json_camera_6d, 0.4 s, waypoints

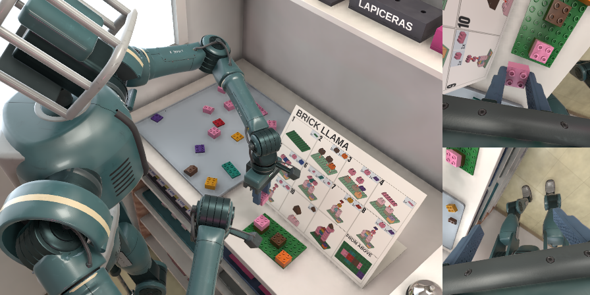R -22 223 1055, -5 49 87, -8 87 -49, 110. L 110 133 1314, 1 70 71, -62 56 -55, 30. Base. Camera 1120, -1 -71 -71
{"right": {"position": [-0.022, 0.223, 1.055], "rotation": [0.996, 0.093, 0.005, -0.078, 0.866, -0.495], "gripper": 0.110}, "left": {"position": [0.110, 0.133, 1.314], "rotation": [0.781, 0.440, -0.443, -0.624, 0.559, -0.545], "gripper": 0.030}, "base": [0.000, 0.000, 0.000]}

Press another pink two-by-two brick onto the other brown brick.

{"right": {"position": [-0.022, 0.223, 1.055], "rotation": [0.996, 0.093, 0.006, -0.078, 0.866, -0.494], "gripper": 0.110}, "left": {"position": [0.149, 0.202, 1.265], "rotation": [0.693, 0.506, -0.514, -0.721, 0.500, -0.480], "gripper": 0.000}, "base": [0.000, 0.000, 0.000]}
